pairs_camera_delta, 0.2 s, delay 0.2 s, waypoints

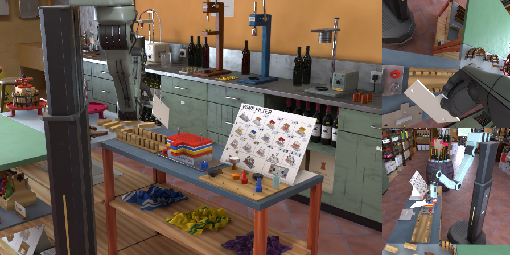R -213 -142 2436, 61 55 57, -78 55 31, 0, tips 20 49 147, 30 68 149, 8 67 148, -13 52 67. Base. Camera 763, -1 -96 -27

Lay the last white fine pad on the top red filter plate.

position x=+58 y=+36 z=-85 rotation rx=-0.9 ry=-8.2 rz=-21.7 thumb thumb_x=+1 thumb_y=+9 thumb_z=-4 index index_x=-1 index_y=-4 index_z=-2 middle middle_x=-1 middle_y=-3 middle_z=-2 ring ring_x=+0 ring_y=+0 ring_z=+0 | base forward=+0 left=+0 turn_left=+0.1
